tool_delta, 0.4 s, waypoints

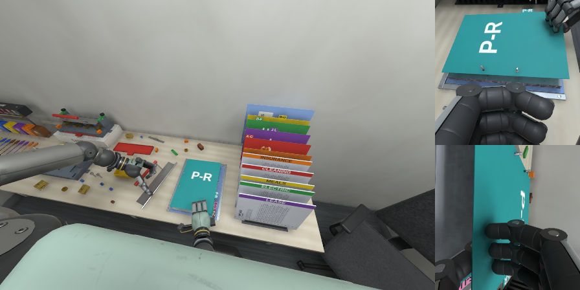R -84 717 240, -16 38 91, -9 -92 37, 0, tips 0 -23 145, 23 -12 128, 0 -12 128, -23 -12 129. L -291 645 348, 77 64 1, -10 13 -99, 55, tips 0 95 133, 23 22 98, 0 22 98, -23 22 98. Base. Head 10 50. Camera 798, 0 77 64, 100 0 0

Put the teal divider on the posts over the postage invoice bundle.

R501484507502500501500t500531484i500492495m500492495r500492495 L500500500500500500499t500499499i500500501m500500500r500500500
